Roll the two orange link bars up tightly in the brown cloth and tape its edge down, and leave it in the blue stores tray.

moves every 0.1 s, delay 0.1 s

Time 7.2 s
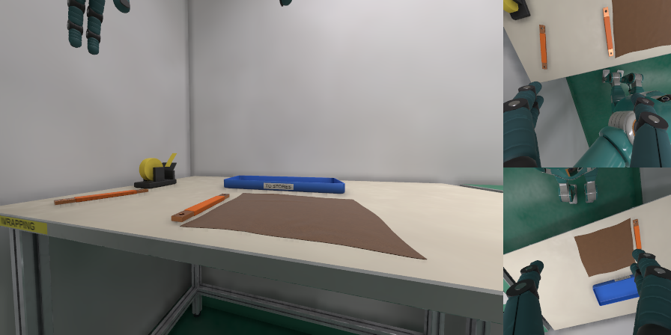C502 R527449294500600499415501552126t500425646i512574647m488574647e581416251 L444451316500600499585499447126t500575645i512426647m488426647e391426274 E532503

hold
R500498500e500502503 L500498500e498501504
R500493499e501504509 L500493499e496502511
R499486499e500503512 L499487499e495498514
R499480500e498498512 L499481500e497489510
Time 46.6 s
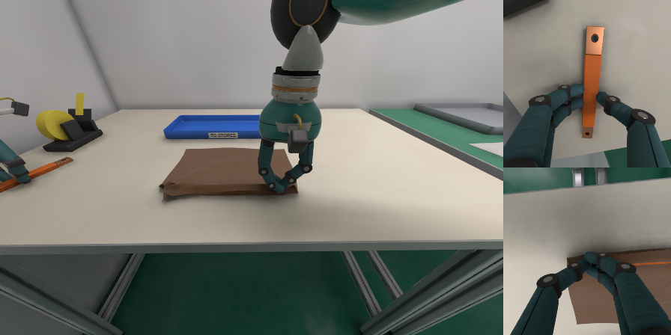C534 R514549310500600500400500501000t500496646i512504646m488505647e582469290 L377552319499600500594501467017t500522645i512488646m488488646e368471249 E500534

L501482500
L503473499500499500500
L510475498500494500500t500489496i500508497m500508497
L519482497500489500500m500508497
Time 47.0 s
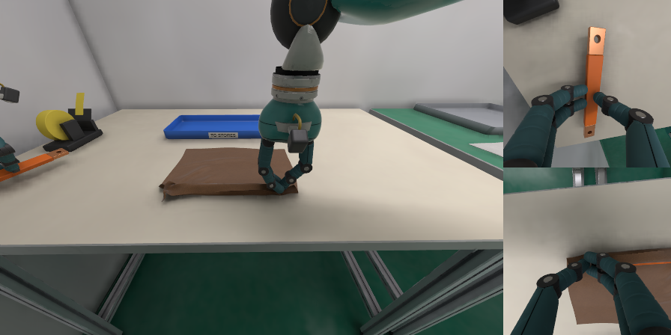C534 R514549309500600500400500501000t500496646i512504646m488505647e582469290 L379543319499600500595501470008t500518644i512493644m488493644e367466247 E500534

L528491495500485500500
L532496494501483500500m500508497
L535499493501482500500
L535499494500481499500
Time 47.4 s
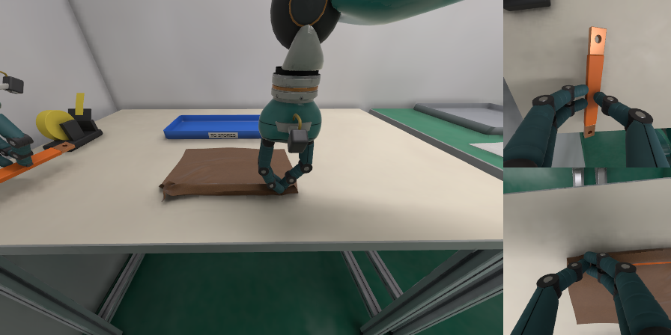C534 R514549309500600499400500501000t500496646i512504646m488505647e582469290 L390541316499600500600501490007t500518644i512494644m488494644e367465247 E500534

L535499494500481499500
L535500494500481500500
L535500493500482500500
L535499493500482499500
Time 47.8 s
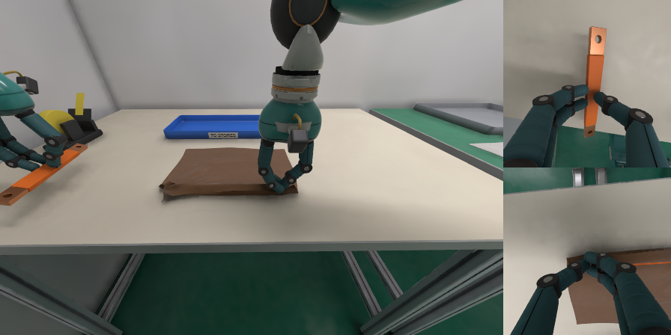C534 R514549309500600500400500501000t500496646i512504646m488505647e582469290 L405541314499600500598501518007t500518644i512494644m488494644e368467250 E500534

L535499494501481499500
L535499493500481500500
L535499493500481500500
L535499494500481500500e510505515
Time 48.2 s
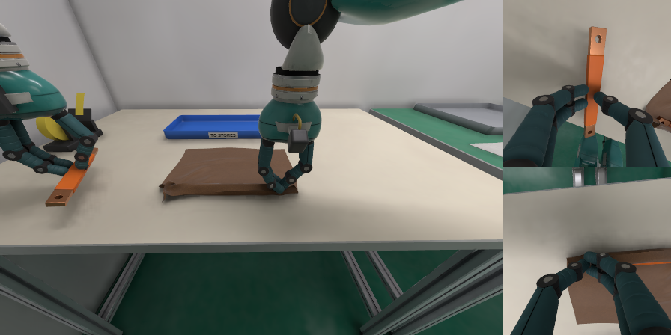C534 R514549310500600500400500501000t500496646i512504646m488505647e582469290 L420541311500600500590500544007t500518644i512494644m488494644e371470255 E500534

L535499493500481499500
L535499493501482499500
L535499493501482500500
L535499493500481500500
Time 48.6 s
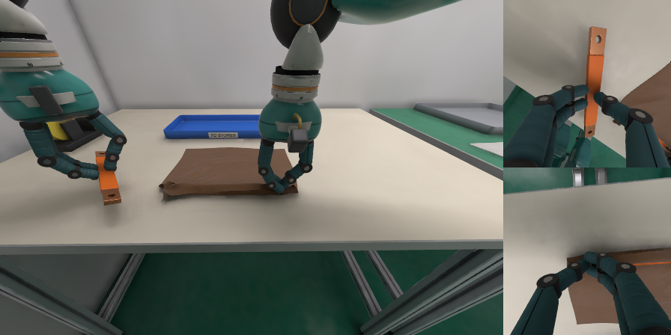C534 R514549309500600500400500501000t500496646i512504646m488505647e582469290 L435540308500600500574500567007t500518644i512494644m488494644e376473261 E500534

L536499494500481499500
L535499494500481499500
L535500493501481500500
L535500493501482500500
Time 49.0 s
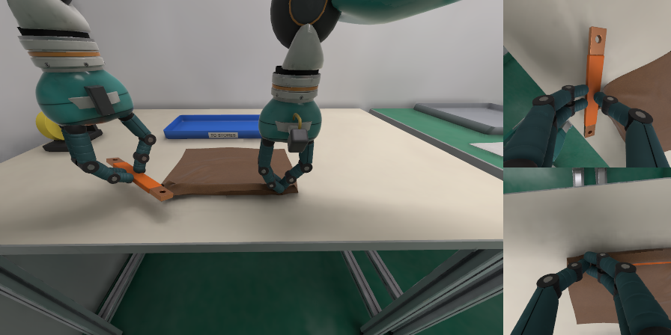C534 R514549309500600500400500501000t500496646i512504646m488505647e582469290 L452540304500600500550500587007t500518644i512494644m488494644e386479270 E500534

L536499493500482499500
L535499493500481499500
L535499493500481500500
L535499493501481500500
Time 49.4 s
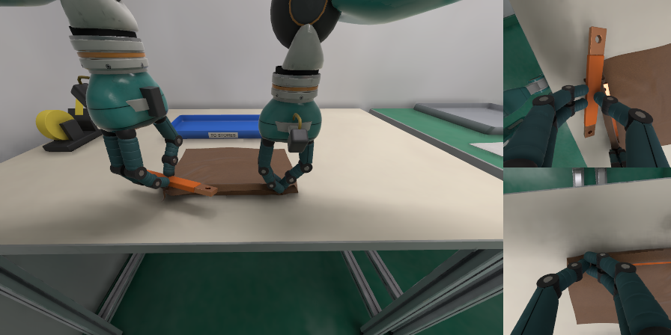C534 R514549309500600500400500501000t500496646i512504646m488505647e582469290 L467540301500600500524500597007t500518644i512494644m488494644e396484278 E500534

L533500493501482500500
L530503494500483499500
L524509497500489499500
L518514500
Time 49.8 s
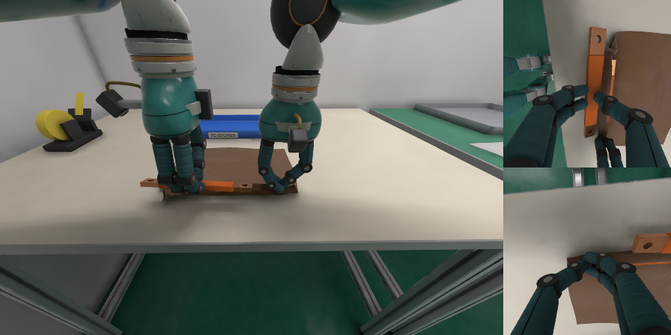C534 R514549310500600500400500501000t500496646i512504646m488505647e582469291 L478541299500600500503500600007t500518644i512494644m488494644e405487282 E500534

L511514501
L505510501500500500500
L502504501
hold
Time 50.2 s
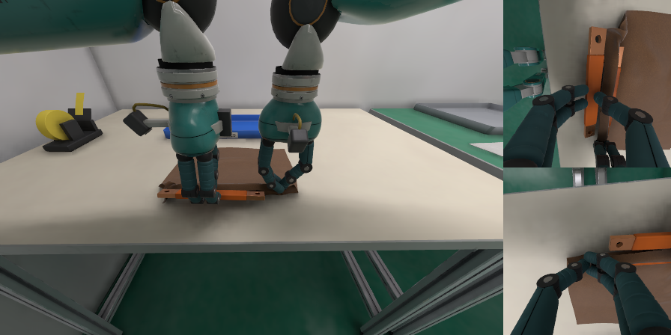C534 R514549309500600500400500501000t500496646i512504646m488505647e582469290 L483547300500600500501500600007t500518644i512494644m488494644e410491283 E500534

L500499500
hold
Ri500484492m500482491 L500499500502500500500
R501500500t500513492i500491495m500489494 L500498500508499500500
R502500500t500498497i500504498m500502498 L499497500514499500500
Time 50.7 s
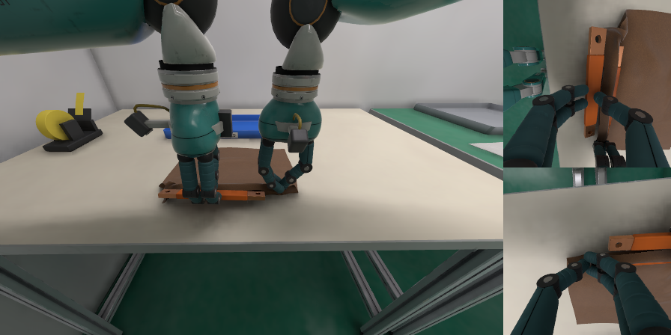C534 R514549310500600500400500501000t500496646i512504646m488505647e582469290 L483547300500600501501499600007t500518644i512494644m488494644e410491283 E500534

R502500500t500487500i500513500m500512500 L499497500517499500500
R502500500t500485500i500515500m500514500 L500497501517499500500
R503499500t500486502i500513502m500513501 L501497503512499500500e499497500
R503499500t500494501i500506501m500506501 L501497506507500500500
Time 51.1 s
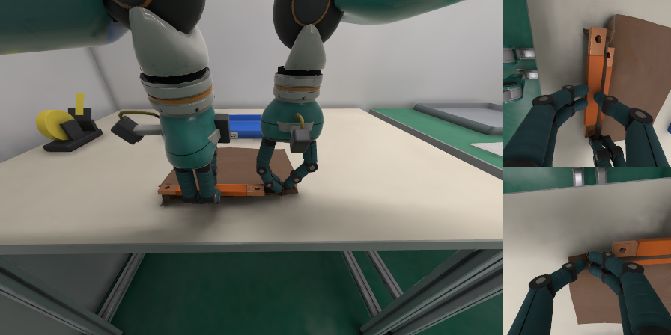C534 R514549310500600500400500501010t500486645i512513646m488513646e583469290 L482546300500597523499477597007t500518644i512494644m488494644e408491282 E500534

R502500500t500499500m500501500 L500498510
R502501499i500499500 L500501511501500500500
R503498501 L500500510
R503495502 L501500508
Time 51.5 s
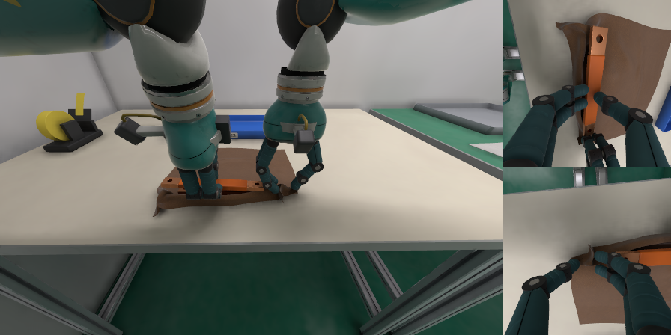C534 R515549309500600499400500501021t500480645i512519647m488518647e584469290 L482546304500596529499471596007t500518644i512494644m488494645e408490282 E500534

R503490502
R503487504 L501499501
R503486507 L502499500
R503488512 L505499500
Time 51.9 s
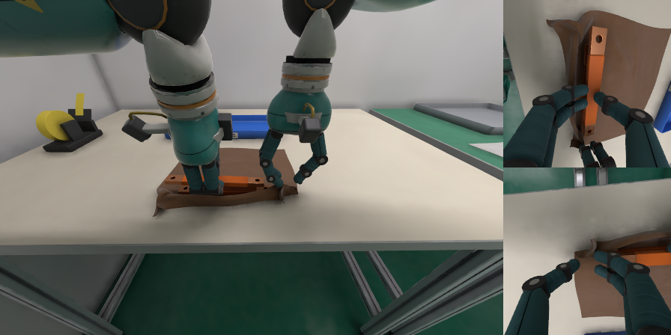C534 R517545311500600500400500501020t500481645i512518647m488518647e585466289 L483546306500596530499470596007t500518644i512494644m488494645e409490282 E500534

R501493521 L507500500
R499497529 L509500500
R498499534 L508500500
R498498535 L506499500
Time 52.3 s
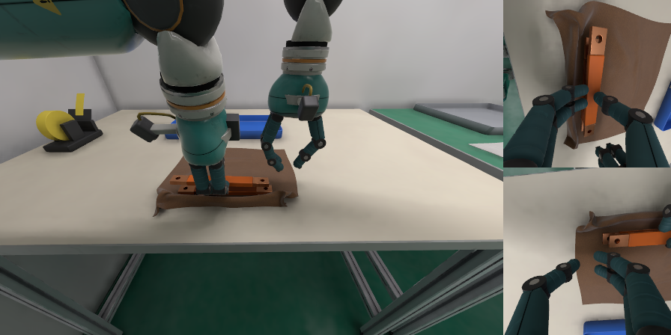C534 R517542319500600499400500501020t500481645i512518647m488518647e583466290 L486546306500596530499470596007t500518644i512494644m488494645e412490283 E500534

R499498535
R498499534501500500500
R498499534e479501505 L500500499
R498499534e477500505
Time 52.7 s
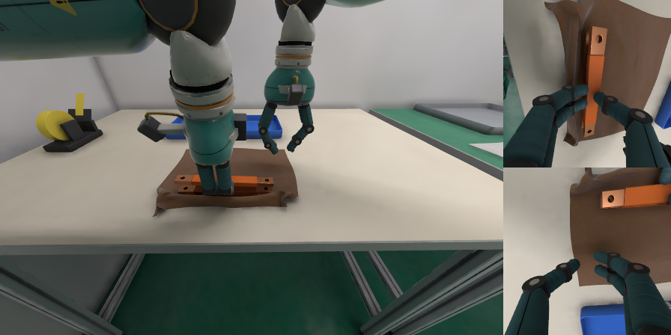C534 R517542334500600499400500501020t500481645i512518647m488518647e576467292 L487546307500596530499470596007t500518644i512494644m488494645e413491284 E500534

R499499533e475503504
R499499528e475504502
R499500517
R499502506
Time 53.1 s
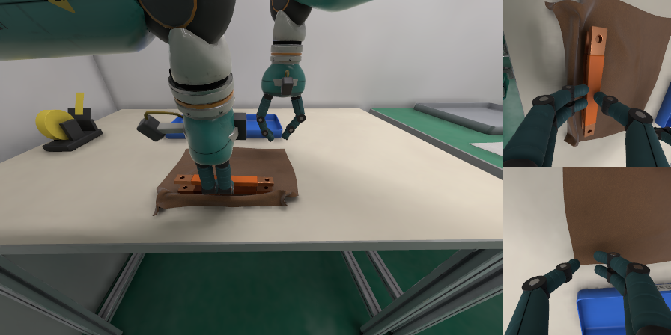C534 R517543348500600499400500501020t500481645i512518647m488518647e565470294 L488548307500595530500470595007t500518644i512494644m488494645e414492285 E500534

hold
hold
hold
R500499500t500491500i500509500m500508500 L497494500
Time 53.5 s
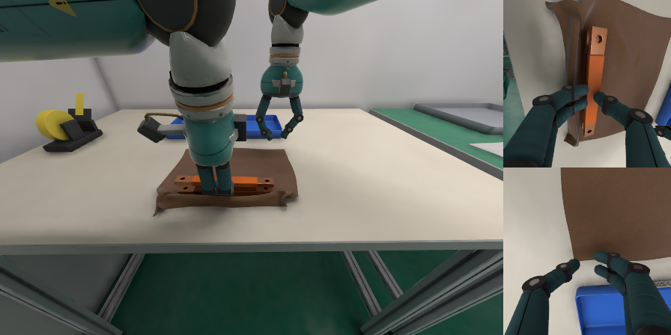C534 R516542349500600499400500501020t500481645i512518647m488518647e563469294 L487546306500596530499470596007t500518644i512494644m488494645e413491284 E500534

R500498500m500509500 L493489500
R500497500i500508500 L486489500
R500497498 L478492499499500500500
R500498491 L469496500
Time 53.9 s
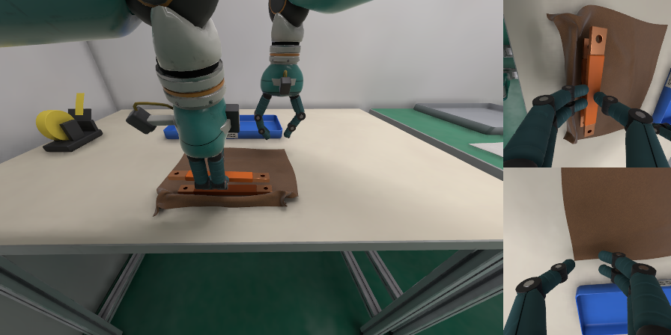C534 R516541349500600500400500501036t500473645i512525647m488526647e563468294 L484543306500595530499470595007t500518644i512494644m488494645e410489283 E500534

R500498483 L462498500
R501499473 L458500499
R501500465 L458500499
R501500461e527493495 L459500500t500487496i500507498m500509497e464485477
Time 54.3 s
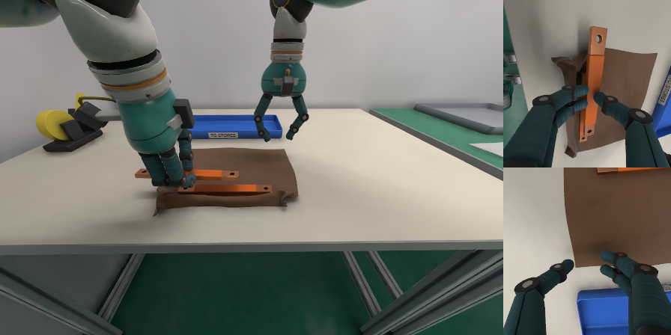C534 R516540343500600500400500501038t500472645i512527647m488527647e570467293 L469542306500596529499471596007t500518644i512494644m488494645e396486276 E500534

R501500460e523493495 L459500500e466483475
R500500460e520494495 L458499499e468484473
R500501460 L458499499t500486494i500509497m500510496e470483471
R501501461500501500500 L459500499e473482471
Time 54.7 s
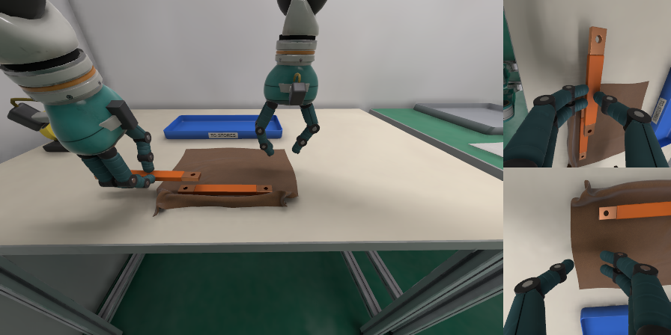C534 R516541323500600500400500501038t500472645i512527647m488527647e582464291 L449542306500596529499471596007t500518645i512494645m488494645e378478262 E500534

R501500461 L459500500e476481470
R501501460 L458500500e478480470
R501500462 L459500499
R501501468 L467504499
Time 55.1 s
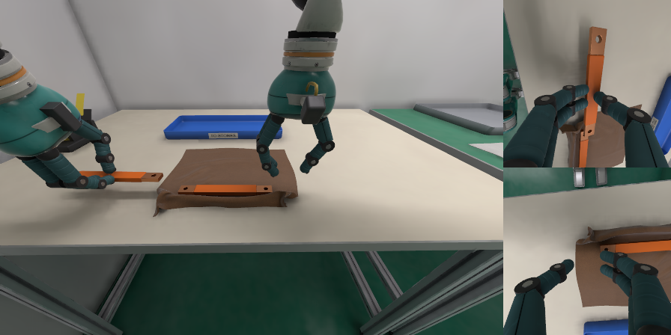C534 R516541309500600501400500502038t500472645i512527647m488527647e586463289 L433543306500596529499471596006t500518645i512495645m488494645e370471252 E500534

R500501477 L477508500
R500503487 L486513500
R500503495 L491515500
R500502500 L496509500
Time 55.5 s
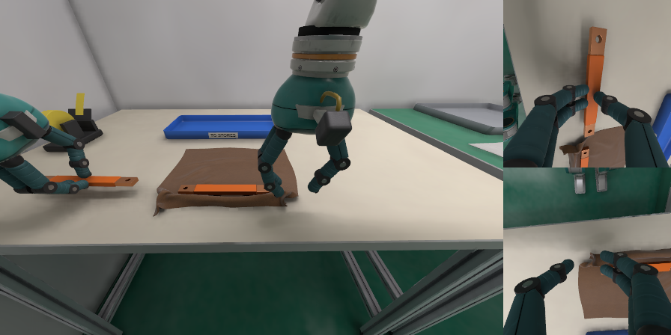C534 R517541298500600501400500502038t500472645i512527647m488527647e588464289 L422547306500596529499471596006t500518645i512495645m488495645e366469245 E500534

hold
hold
hold
L500500500
L500501500
